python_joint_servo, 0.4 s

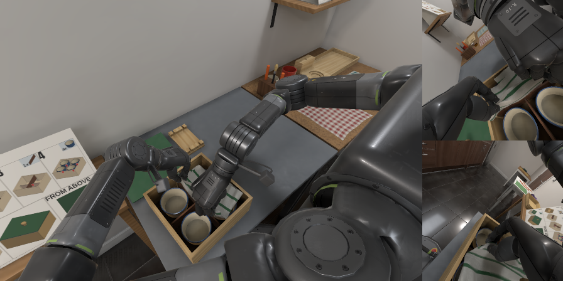R joints 62 3 -88 108 56 -62 12, 236 184 143, -1 0 -100, -3 100 0, 0, tips 13 40 124, 24 52 125, 7 55 125, -10 43 56, -22 42 51. L joints 64 61 -79 109 102 -56 -51, 377 189 142, 0 0 -100, -3 100 0, 0, tips 17 -37 125, 24 -52 126, 6 -52 126, -10 -43 56, -22 -42 51. Torso joints 375. Base. Camera 60 329 692, 50 -42 -75, -66 -75 -2
right.servo_j([1.083, 0.047, -1.535, 1.876, 0.982, -1.089, 0.210])
right.gripper.move(0.000)
right.move_thumb(0.013, 0.040, 0.124)
right.move_index(0.024, 0.052, 0.125)
right.move_middle(0.007, 0.055, 0.125)
right.move_ring(-0.010, 0.043, 0.056)
right.move_little(-0.022, 0.042, 0.051)
left.servo_j([1.117, 1.061, -1.377, 1.894, 1.788, -0.986, -0.896])
left.gripper.move(0.000)
left.move_thumb(0.017, -0.037, 0.125)
left.move_index(0.024, -0.052, 0.126)
left.move_middle(0.006, -0.052, 0.126)
left.move_ring(-0.010, -0.043, 0.056)
left.move_little(-0.022, -0.042, 0.051)
torso.move(0.375)
base.move(0.000, 0.000, 0.000)

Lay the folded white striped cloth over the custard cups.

right.servo_j([1.015, -0.028, -1.591, 1.729, 0.919, -1.012, 0.170])
right.move_thumb(0.020, 0.077, 0.102)
right.move_index(0.018, 0.032, 0.116)
right.move_middle(0.004, 0.036, 0.114)
right.move_ring(-0.011, 0.042, 0.056)
left.servo_j([1.057, 1.091, -1.424, 1.814, 1.830, -0.927, -1.056])
left.move_thumb(0.021, -0.078, 0.101)
left.move_index(0.017, -0.028, 0.115)
left.move_middle(0.004, -0.032, 0.113)
left.move_ring(-0.010, -0.043, 0.055)
left.move_little(-0.021, -0.041, 0.052)
